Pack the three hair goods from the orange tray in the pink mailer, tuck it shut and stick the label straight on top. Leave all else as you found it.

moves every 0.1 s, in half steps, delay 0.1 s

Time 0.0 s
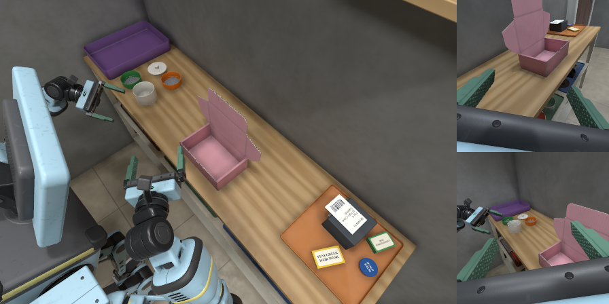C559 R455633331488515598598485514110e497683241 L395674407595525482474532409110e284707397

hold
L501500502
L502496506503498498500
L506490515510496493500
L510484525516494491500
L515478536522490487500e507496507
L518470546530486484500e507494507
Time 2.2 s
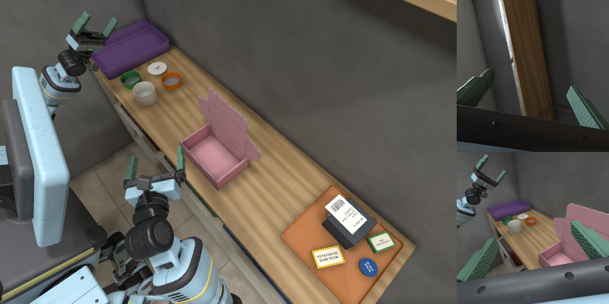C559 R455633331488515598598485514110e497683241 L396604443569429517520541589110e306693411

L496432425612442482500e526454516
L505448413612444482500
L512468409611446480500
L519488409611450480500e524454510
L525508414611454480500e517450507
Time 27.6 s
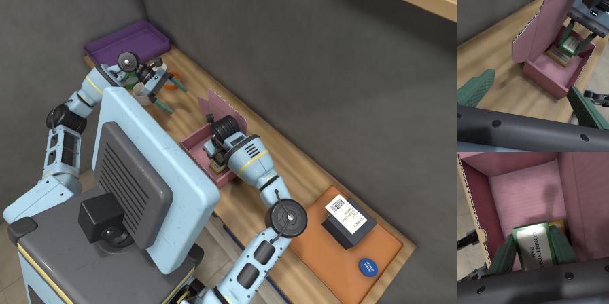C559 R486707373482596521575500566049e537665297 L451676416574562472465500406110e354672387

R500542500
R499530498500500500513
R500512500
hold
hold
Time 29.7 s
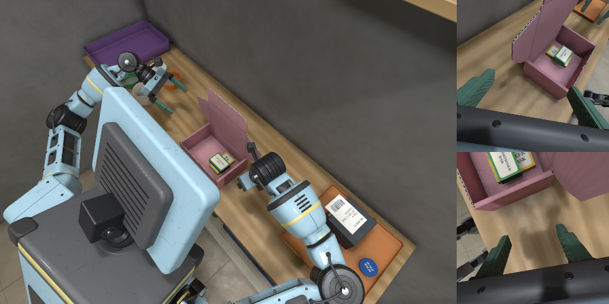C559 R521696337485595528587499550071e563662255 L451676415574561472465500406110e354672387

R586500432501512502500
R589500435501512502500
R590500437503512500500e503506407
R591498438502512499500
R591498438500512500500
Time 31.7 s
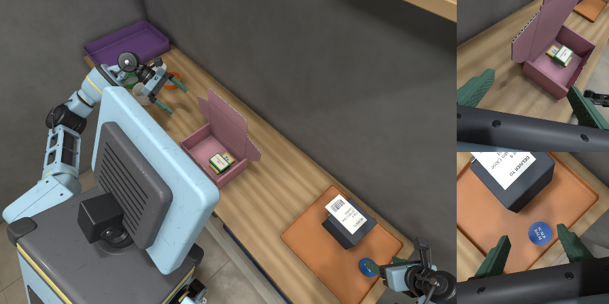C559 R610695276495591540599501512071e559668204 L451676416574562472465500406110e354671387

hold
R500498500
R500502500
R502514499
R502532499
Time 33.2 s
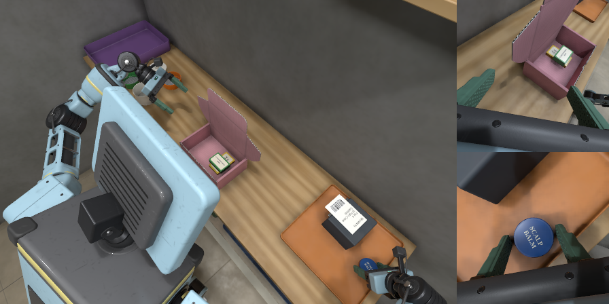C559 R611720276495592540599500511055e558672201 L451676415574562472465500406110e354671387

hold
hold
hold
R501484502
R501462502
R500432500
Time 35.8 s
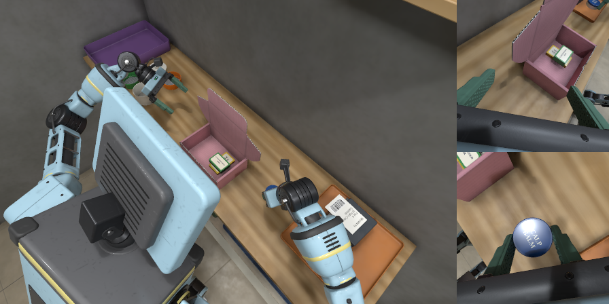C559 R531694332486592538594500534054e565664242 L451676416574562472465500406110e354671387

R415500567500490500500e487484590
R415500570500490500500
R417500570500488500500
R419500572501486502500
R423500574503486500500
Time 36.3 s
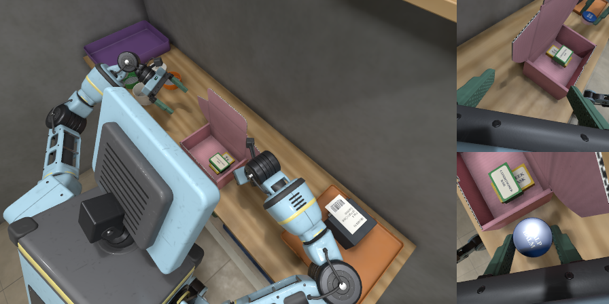C559 R509694350482592536590500544054e558661267 L451676416574562472465500406110e354671387

R422500577502484499500
R425500577500484500500
R426500579500482500500e443494582
R429500580502482499500e434490580
R430500581502482499500
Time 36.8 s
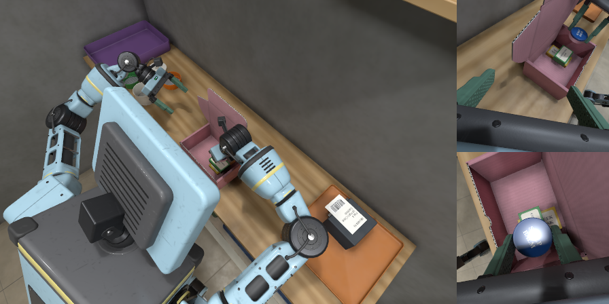C559 R488694371477592532582500558054e543660291 L451676416574562472465500406110e354671387

R434500576503484500500
R450500557501486502500
R468498537501492502500
R487498519503496500500
hold
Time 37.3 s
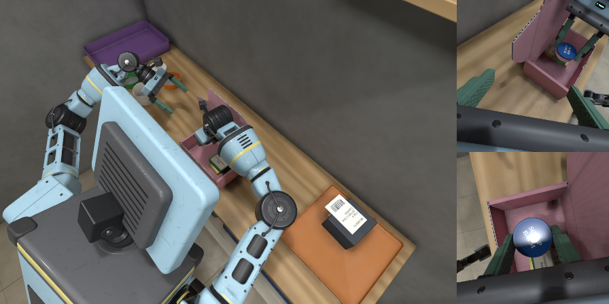C559 R476694385473591530575500566054e529660303 L451676416574562472465500406110e354671387

R502500499500500500500
hold
R500502500
R500514500
R500530500
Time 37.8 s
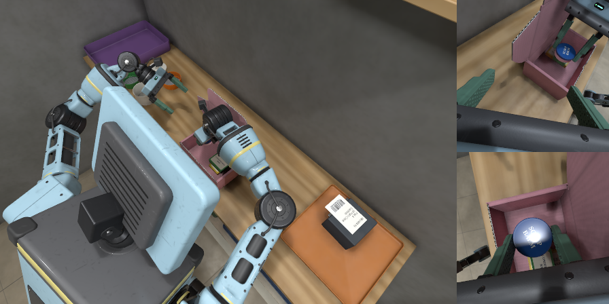C559 R476695385473591530575500566054e530661303 L451676415574562472465500406110e354671387

R502558499
R502580499
R500586500
R500574500
R500552500
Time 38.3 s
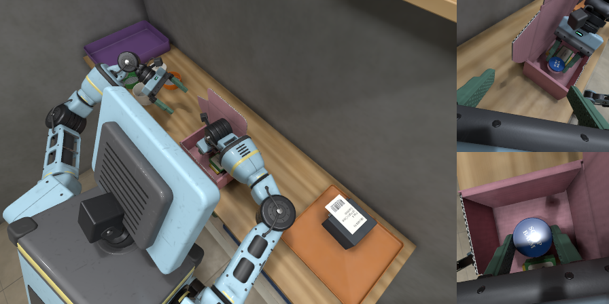C559 R476716384473592530575500566054e531671302 L451676416574562472465500406110e354671387

R500532500500500500514
R500514500
hold
hold
hold
hold
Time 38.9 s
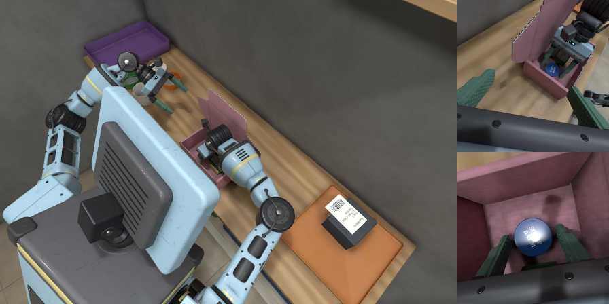C559 R476718384473591530575500566068e531673302 L451676415574562472465500406110e354671387

R500484500 L507490495507504495460
R500466500 L517476490513510491460
R500436500 L529456482518516485460
R502416499502500499492 L537444476525520480460
R508412490507494493500 L542436473530524476460
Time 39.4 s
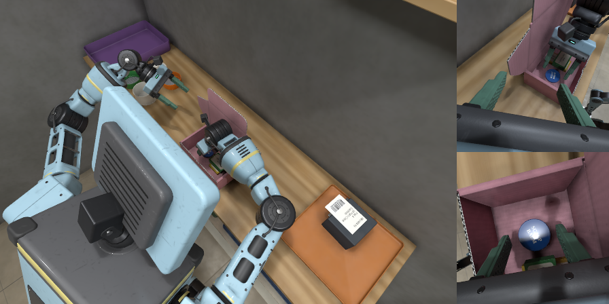C559 R477706384474591531575499566067e531667302 L456668412577557472456516412063e357670388

R515426477511490485500 L545434471532524475465
R524452468515484477500 L546432472530524474500
R528474463519480472500e535468466 L545432471529524475500
R529484458521478468500e537468459 L542438473527524476500
R531484454523478467500 L540442474527522479500
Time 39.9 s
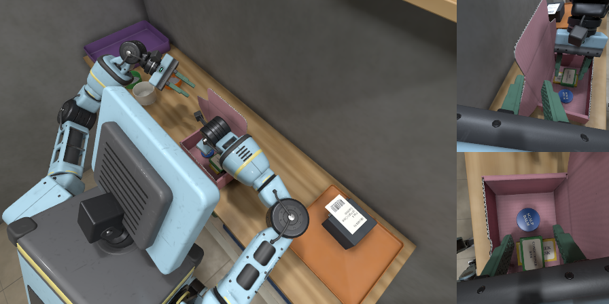C559 R483694376488590542562473574060e539656295 L468650405582548469446550433028e367666390

R533486453523476467500 L545450473523520481500
R534484454525476466500 L554454472522518482500
R532484455525476466500 L566474473517514486500
R532484455523476467500 L571488472512510489500
R531484454523476467500 L561500479507504493500
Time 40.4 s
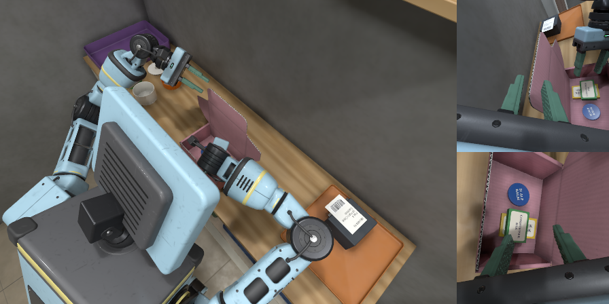C559 R492689362504577563527438574060e549652281 L485641397584542464446569452028e382663390

R528486456523478469500 L542506487
R518494470515484477500 L518506495
R512506482510492486500
R506522491504496492500
R504532495502498496500e507514495
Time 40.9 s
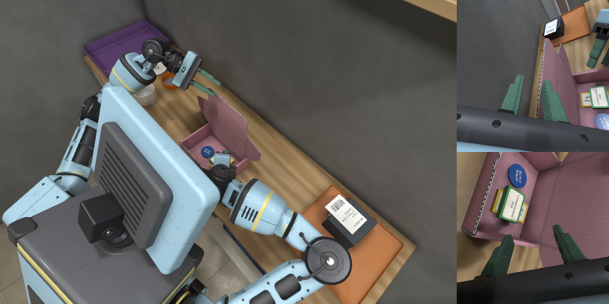C559 R496690356509569572509427568060e555653272 L489642396584541465446570452028e385664390

R502532499502498499500e503510498
R500526500e503514500
R500514500e501510502
hold
hold
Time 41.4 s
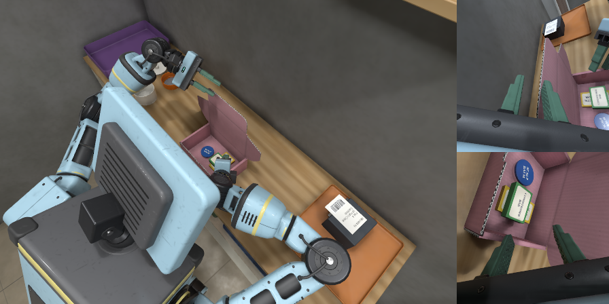C559 R496695356508568573508426567059e555655272 L489641396584541465446570452028e386664390

L501502502
L501504502
R500506500 L502516499498500501500
R500508500 L502532496
L504544499
L504550502e490524502
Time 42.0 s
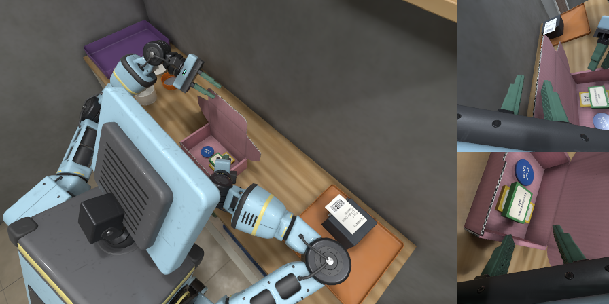C559 R496695356508568573508426567059e555655272 L489646396584541465446569452028e384668390

L506542505e494518502
L506530505502502499500e496512501
L499516498514502485500e478526501
L490512492527500469500e457542501
L485512489534500461500
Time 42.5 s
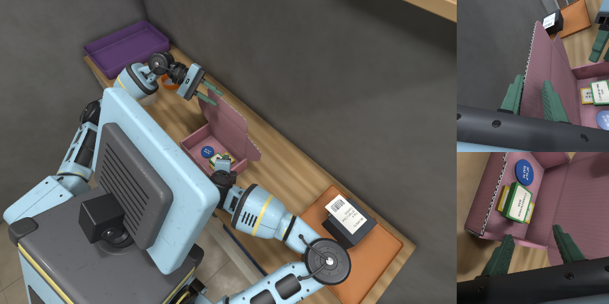C559 R496695356508568573508426567059e555655272 L490653396587537467452577458029e379674390

L485514489534500461500
L488518489532500463500
L488520489534500461500
L488522489534500461500
L489524491532500463500
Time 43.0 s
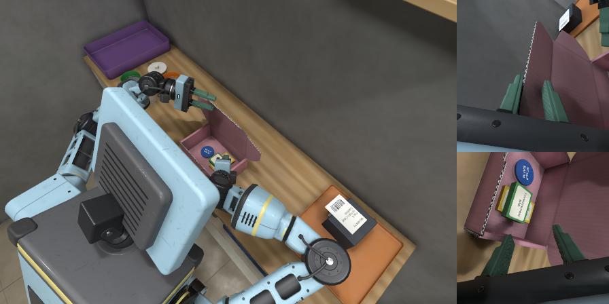C559 R496695356508567573508426567059e555655272 L485655392596511475485598486029e368689388

L490524492532500465500
L490526492530500466503
L488532489525500470500
L486540488520500476506
L489546491511500488500
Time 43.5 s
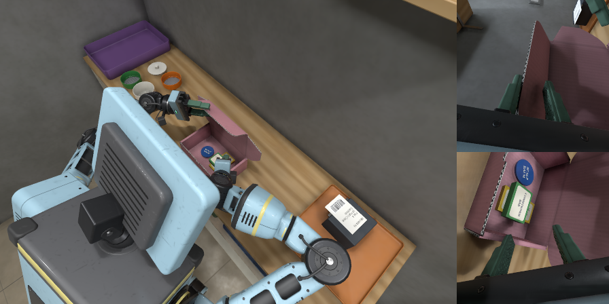C559 R496695356508568573508426567059e555655272 L482661389596489476515598513036e365707381

L493552493502500496506
L497556500497502502500
L501558502493502507508
L502552503484500519500e478486503
L502548503475500530509
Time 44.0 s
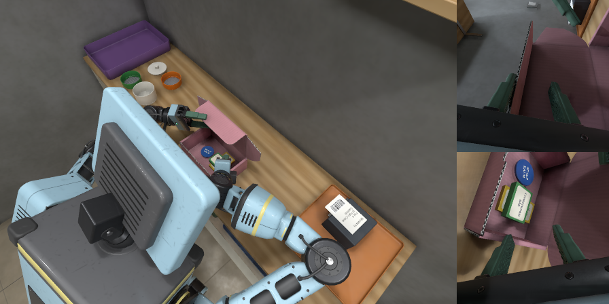C559 R496695356508568573508426567059e555655272 L480674388596489475515598512051e362713377

L505540504469500539500
L503536505467500540500
L502522506478498528500
L500508503490500514500
L494490495492500510500
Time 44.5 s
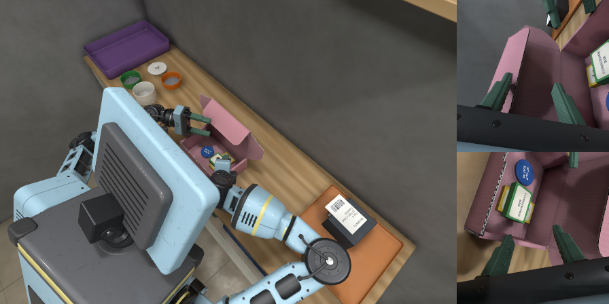C559 R496695356508568573508426567059e555655272 L481682388597509476488599489060e358703382

L489476491489500512500
L488458489482500520500
R500506500 L490446490478500528500
R502494499 L496436498477500531500
R505478497 L501440512479498529530
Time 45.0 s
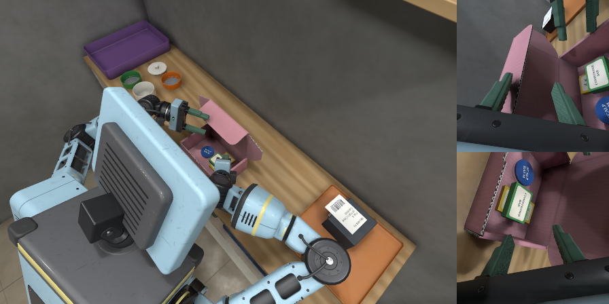C559 R496695356508568573508426567059e555655272 L478672386594522473471592474060e359689386

R517456483 L499462533491488529500
R532444465 L492488555506480525500
R549446451500504500500 L488506567514476524500
R562456449500508500530e523484418 L485514569519476523500
R572462471500518500500e512484440 L486514571519476523500
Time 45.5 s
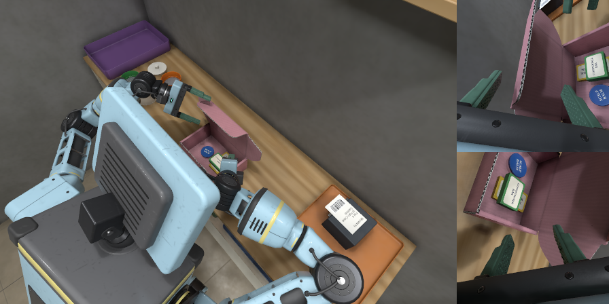C559 R505683348510568573510427567060e560650257 L476666398589544487454583468090e362677389

R579466498500528500500e504488470 L485514572519474523500
R575470520499534498500e496484501 L485516572521474522500
R568474530500534500500 L483514573521476522500
R565476533500536500500 L482514571521476522500
R561478531500534500500 L484512568518476522500
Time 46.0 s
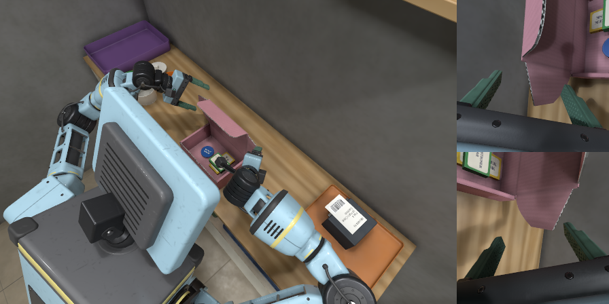C559 R524675350528568568527427563090e559647256 L472670417577562516444577470090e364670389

R549482524500528500500 L486510556515478518500
R534488517500520500500 L489506540512484514500
R519494509 L493504522
hold
R500500500
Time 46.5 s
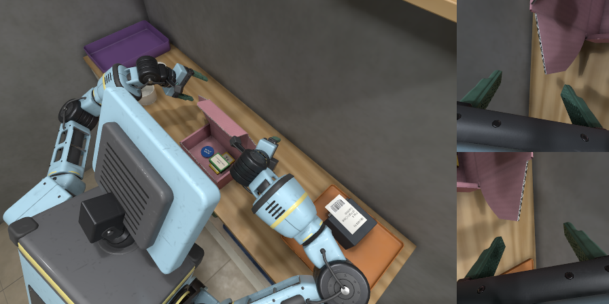C559 R534671355540568561538427557090e557645260 L469672428566568532439573470090e367667390

hold
hold
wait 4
R506502513 L512502506
R517504527 L528504515
R526506543 L545506522e541490503
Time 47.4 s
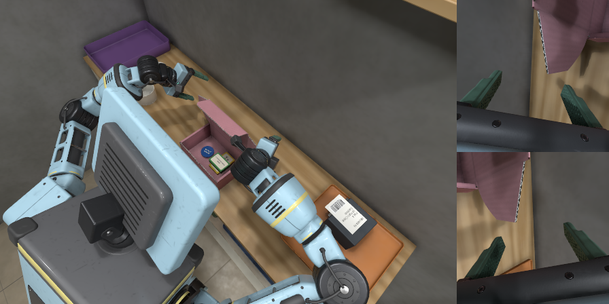C559 R535671358540568561538427557090e557646262 L472672430566568532439573470090e369667390

R526506550 L552506522e551488503
R508502543e486494529 L541504503
R487502526e486488525 L523502481
R469496505e490488514 L498498470
R461502486e494496509 L479504463
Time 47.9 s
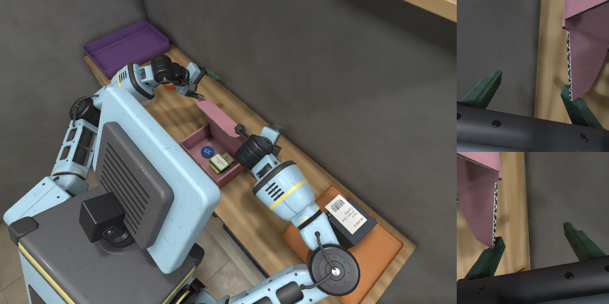C559 R536672366541569560538427557090e554645268 L479673429566568532439573470090e376666390

R454502483502500499500 L477504457500500500500
R450502489 L484504453
R448504495 L490506451
R450506501 L494508450
R451506507501500502500 L500506451
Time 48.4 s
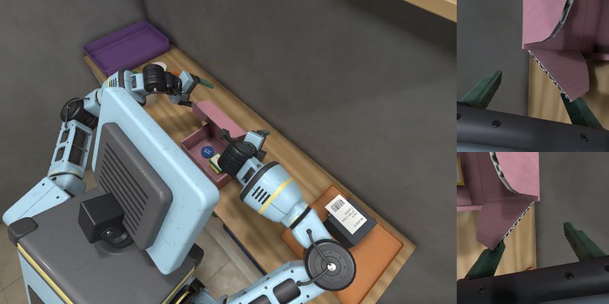C559 R524673363541568561537427557090e552643272 L474674418566568532439573470090e368666390

R454502511501498502500 L505502452499502498500
R460500516500486500500 L512500458500514500500
R465498520500474500500 L515498462500528500500
R474498518501466502500 L515498470499534498500
R477498516501464502500 L514498475499536498500
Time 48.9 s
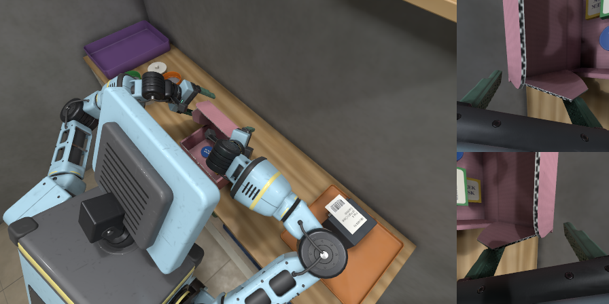C559 R514673367530568567528427563090e550644275 L477674407570568521435573481090e368667390

R478498518501464502500 L515498477498536501500
R481498518501466502500 L515500477498534501500
R484500516501470502500e508506490 L513500481499530498500
R488500511501478502500e504504495 L510500486499522498500
hold
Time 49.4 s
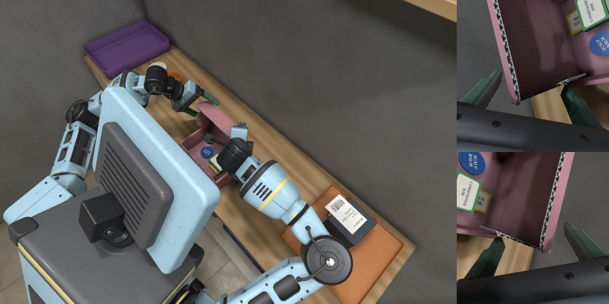C559 R509673371510568572509427568090e553647272 L481674402573568500432573500090e372669390

hold
hold
R493506490500500500470 L489506495500500500469
R488512479 L477512492
R483514473 L469518487
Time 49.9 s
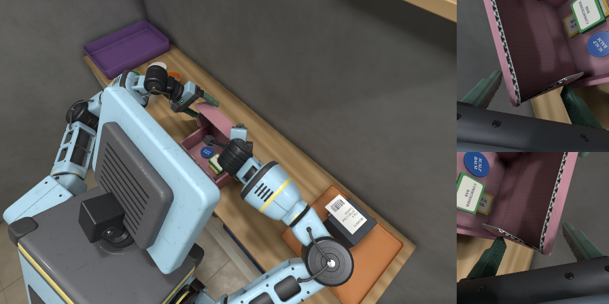C559 R508674369509568573508427568072e553647272 L479675401573568499432573501076e370670390

R476520470 L464526484
R472524474 L468530479
R469524477 L470532475
R468526479498500501500 L470532472498500504500
R469526477496500501500 L470532472499500506500
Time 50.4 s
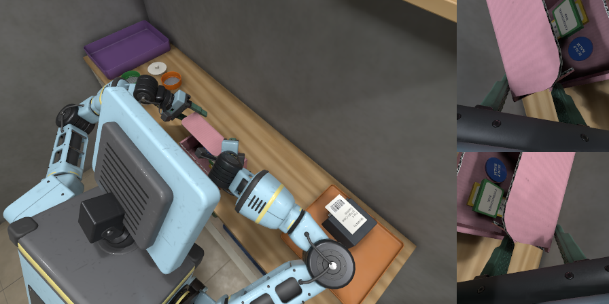C559 R501680361509569572509427568060e554649271 L470681395573568500432573501060e360673388

R473530475493500500500 L471534476500500507500
R477532475491500501500 L472534481500500510500
R486530476490500502500 L472530488500500510500
R492522479491500501500e502498496 L475524496499500508500
R498512487 L484516499499502506500
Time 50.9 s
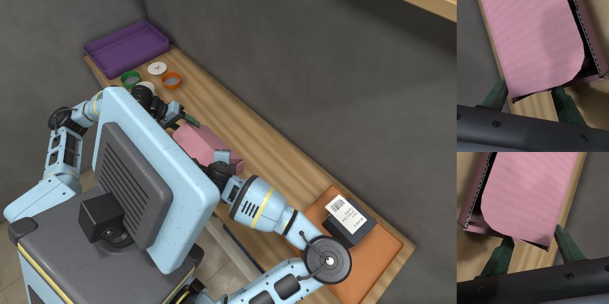C559 R496687355508574567509433573060e553649273 L463688391568573500427568501060e354675387

R499504496
L498502501
hold
hold
R505510507504498499500
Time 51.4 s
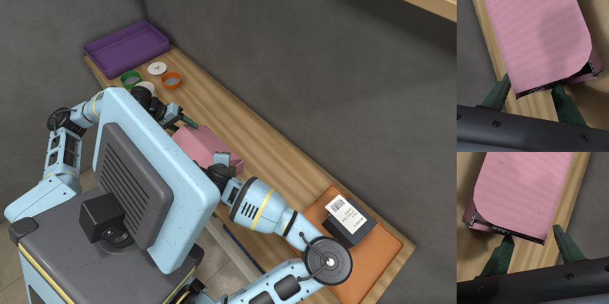C559 R496687354508574567509433574060e553649272 L462689391567574499426567501060e353675386

R511520512510498500500 L500500503
R514528517512498499500 L498490511
R514530517512500499500 L495474521e503480500
R512526514 L492442516
R509524509 L491416504500496503523
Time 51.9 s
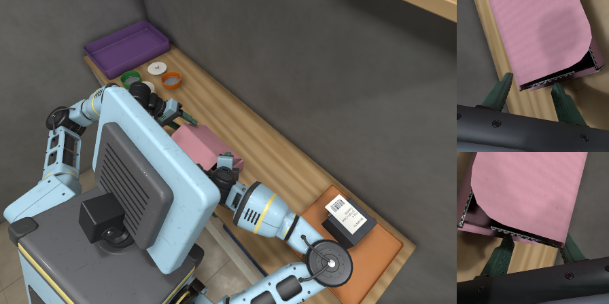C559 R499693358508568573508427568060e556655271 L461683393567574499426567501059e353672387

R505516504 L501422484492490510500
L514448471484484519500
L523476459477478523500
L527490452474474528500
L531496446472474530500
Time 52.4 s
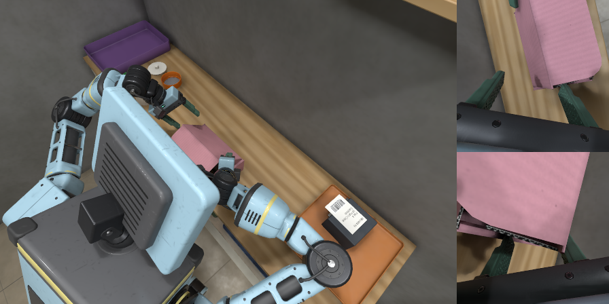C559 R500695357509568573508427568060e556656270 L463671386553584497417552479083e367661389

L536500440471474528500
L538502439469472529500
L534500444471472528500e567466492
L535500449473472524500e559472490
L531504454475474520500
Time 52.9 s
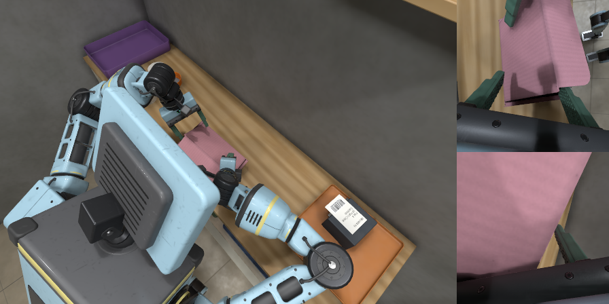C559 R501695357508567574507426567063e557657269 L470669372528594483416515448084e385652388

R486502508498500501500 L527520459477476519500
L523536467475474517500
L523544474479476512500
R484498512491508501494 L522544479486478508500
R485498510491510501500 L522534482
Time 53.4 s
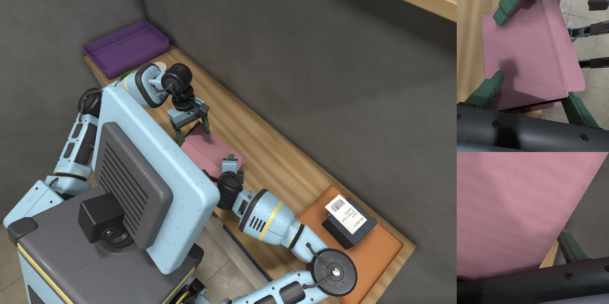C559 R501696357505565576504424565064e558659266 L471673368514594470422492438084e393653387

L523528484499486496500
hold
R486496512
hold
L524522488
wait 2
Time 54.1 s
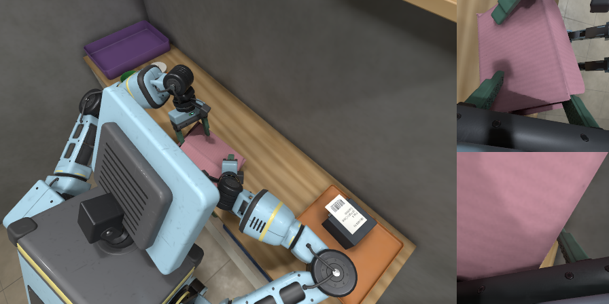C559 R501696357505565576504424565063e559659266 L471674368514594468422491438084e393653387

R485496510490510500500 L517522490503490493500
R485498510490510497500 L511522495500490493500
R484498512488508494500 L504524499498492490500
R482498513488508489500 L498526504496492488500
R480500514485508486500 L493530507494492485500
R479500515486508483500 L490532507493492483500
